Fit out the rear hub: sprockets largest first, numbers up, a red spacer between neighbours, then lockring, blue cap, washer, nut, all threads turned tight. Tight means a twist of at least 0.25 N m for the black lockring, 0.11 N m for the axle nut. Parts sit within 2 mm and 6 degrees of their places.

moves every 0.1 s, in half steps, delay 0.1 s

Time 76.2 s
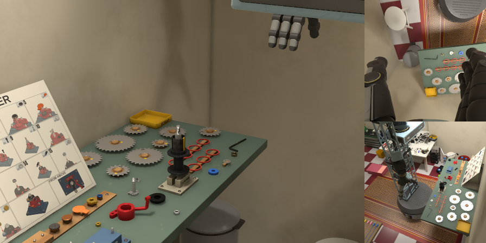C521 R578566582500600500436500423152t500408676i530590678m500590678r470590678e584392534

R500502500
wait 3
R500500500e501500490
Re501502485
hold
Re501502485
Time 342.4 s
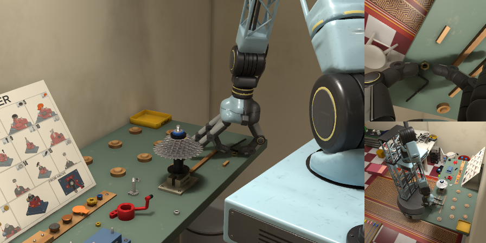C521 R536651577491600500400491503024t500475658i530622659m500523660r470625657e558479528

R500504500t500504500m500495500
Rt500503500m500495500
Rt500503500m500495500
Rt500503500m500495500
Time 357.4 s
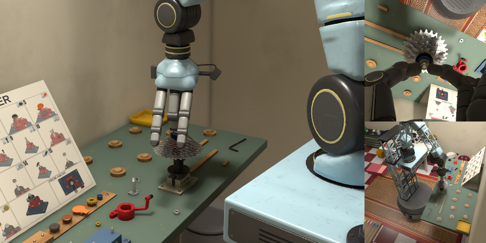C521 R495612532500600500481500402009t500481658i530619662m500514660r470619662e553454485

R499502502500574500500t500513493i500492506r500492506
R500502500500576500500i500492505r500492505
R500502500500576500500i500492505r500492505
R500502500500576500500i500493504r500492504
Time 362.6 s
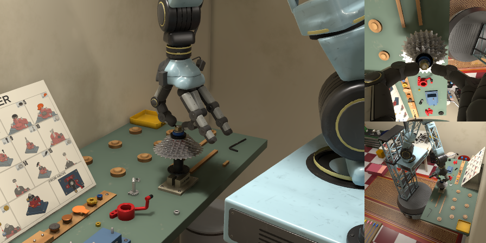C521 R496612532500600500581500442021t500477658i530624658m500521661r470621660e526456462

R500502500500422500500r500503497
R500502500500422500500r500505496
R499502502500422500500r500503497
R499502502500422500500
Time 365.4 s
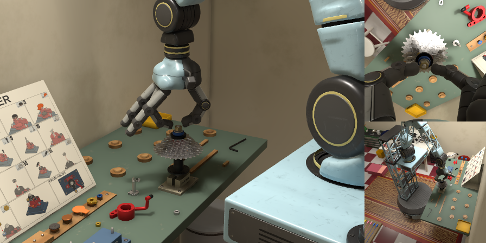C521 R495612532500600500407500464021t500477658i530624657m500521661r470625657e548454481

R502504501500422500500t500505500m500494500
R500504500500428500500
R500502500500454500500t500504500m500494500
Rt500504500m500494500
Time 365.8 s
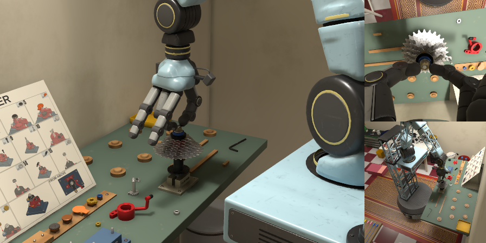C521 R495612532500600500441500419013t500480658i530624657m500517661r470625657e550454483

Rm500494500
Rt500501499m500496498
R500504500500506500500t500505496i500495504m500489493r500494505
R500504500500534500500t500510493i500493506m500482488r500493506
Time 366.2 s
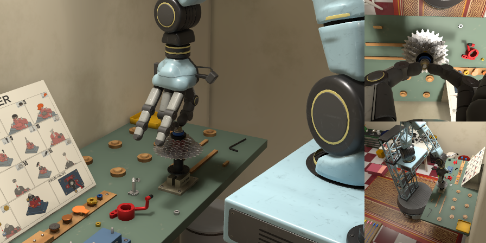C521 R495612532500600500447500415009t500482659i530624657m500514662r470625657e551454483

R500504500500562500500t500512492i500492506m500480487r500492506
R500504500500576500500t500513492i500492506m500479487r500492506
R500504500500580500500i500492506r500492506
R500504500500580500500i500492505r500492505
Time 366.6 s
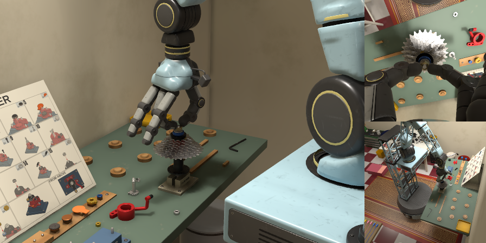C521 R495612532500600500419500441009t500482658i530616664m500514661r470616664e549454482

R500504500500578500500i500492505r500492505
R500504500500578500500i500492505r500492505
R500504500500578500500i500492505r500492505
R500504500499578502500i500492505r500492505
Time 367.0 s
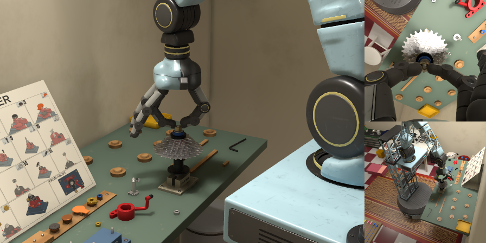C521 R495612532500600500400500496009t500482658i530606670m500514661r470606670e546454480

R500504500499578502500i500493504r500492504
R500504500500578500500
R500504500500578500500
R500504500500578500500r500498501
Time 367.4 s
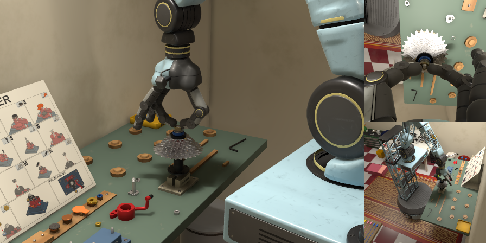C521 R495612533500600500415500552009t500482658i530598675m500514661r470597675e543454477

R500504500500578500500
R500504500500578500500
R500504500500578500500
R500504500500578500500
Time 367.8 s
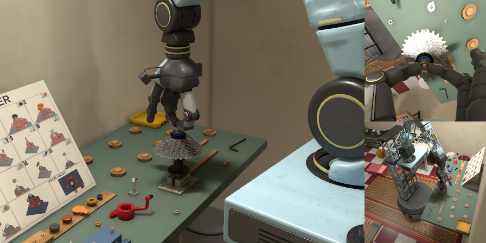C521 R495612533500600500458500591009t500482658i530597676m500514661r470595676e541454475

R500504500502578501500
R500504500502578501500
R500504500500578500500
R500504500500578500500
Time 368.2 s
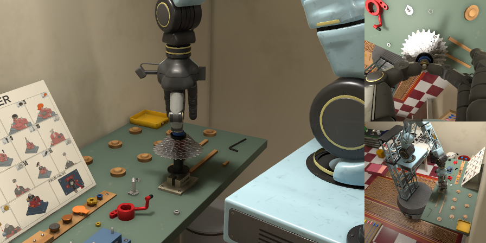C521 R495612533500600500516500599009t500482658i530597676m500514661r470595676e538454473

R500504500500578500500
R500504500500578500500
R500504500500578500500
R500504500500578500500
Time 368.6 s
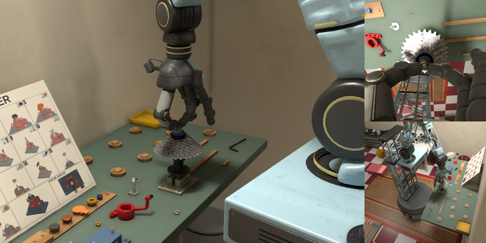C521 R496612533500600500568500573009t500482658i530597676m500514661r470595676e535454470

R500504500500578500500
R500504500500578500500
R500504500500578500500
R500504500501578498500
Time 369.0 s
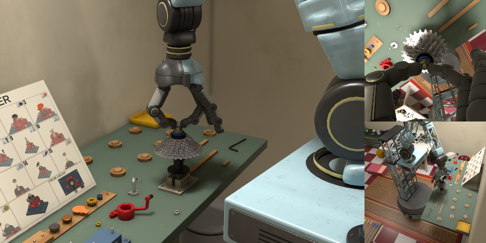C521 R496612532500600500597501523009t500482658i530597676m500514661r470595676e532455467

R500504500501578498500
R500504500500578500500
R500506500500578500500
R500506500500578500500
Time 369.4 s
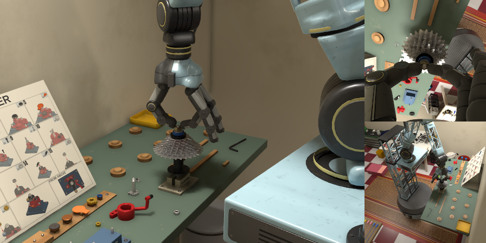C521 R495612532500600500594500465009t500482658i530597676m500514661r470595676e528456464

R501506498500578500500t500510495m500484491
R501506498500578500500t500503498m500494497
R501506498499572497500t500499500m500501500
R500506500499544497500
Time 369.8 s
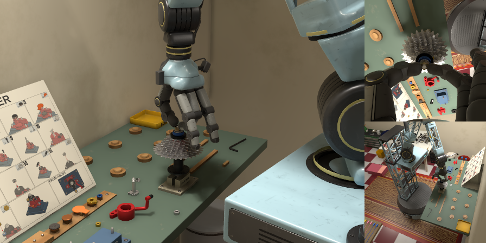C521 R495612532499600500559501419009t500481658i530597676m500514661r470595676e523457460

R500504500500516500500t500499500
Rt500498500m500502500
Rt500496500m500504500
Rt500495500i500509495m500507500r500510495
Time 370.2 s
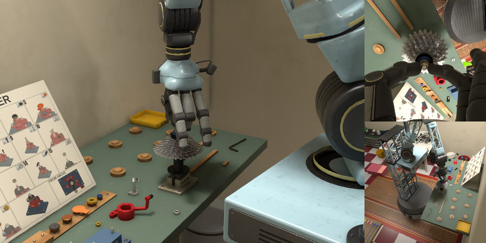C521 R495612532500600500541500409011t500480658i530597676m500515661r470595676e520458458

Rt500497500i500516490m500505500r500517491
Rt500499500i500520487r500519489
R500502500500494500500i500516489r500515490
R502502501500466500500t500501500i500512491r500511492
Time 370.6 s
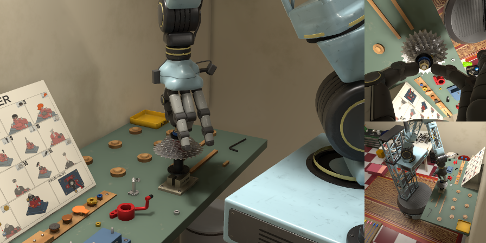C521 R495612532500600500541500409021t500476658i530611667m500521661r470610669e520458458

R502502501500438500500i500507494r500509493
R501500503500424500500i500505496r500506494
R499500502500422500500r500504496
R500502500500422500500
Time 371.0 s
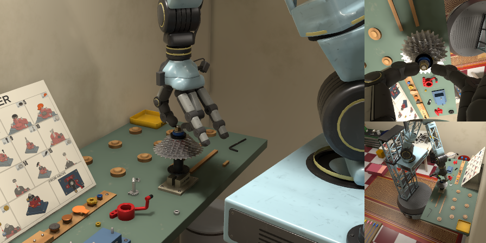C521 R495612532500600500573500431021t500477658i530623658m500521661r470622660e524457461

R502502501500422500500
R501502503500422500500
R499502502500422500500
R499502502500424500500
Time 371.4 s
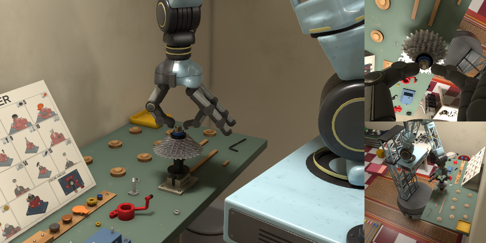C521 R496612532500600500599500484020t500477658i530625657m500521661r470624657e529455465

R500502500500424500500
R500502500499422502500
R499502502500422500500
R499502502500422500500
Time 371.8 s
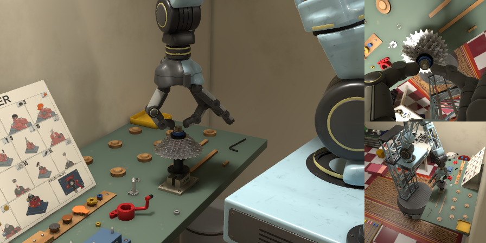C521 R495612532500600500591500541020t500477658i530625657m500521661r470624657e532455468

R498502499500422500500
R500502500500422500500
R500502500500424500500
R500502500500424500500
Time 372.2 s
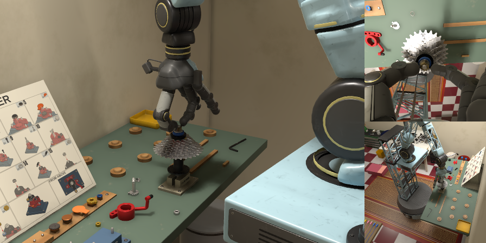C521 R495612533500600500553500585020t500477658i530625657m500521661r470624657e536454471

R500502500500422500500
R499500502500422500500
R497500501498422499500
R498502499498422499500
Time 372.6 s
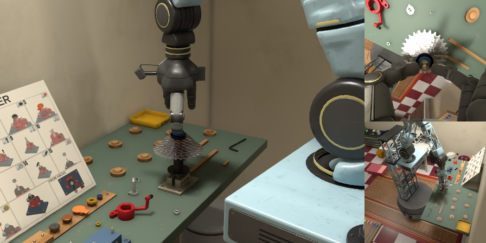C521 R495612533500600500497500600020t500477658i530625657m500521661r470624657e539454473

R499504497500422500500
R500502500500424500500
R500500500500424500500
R500502500500422500500
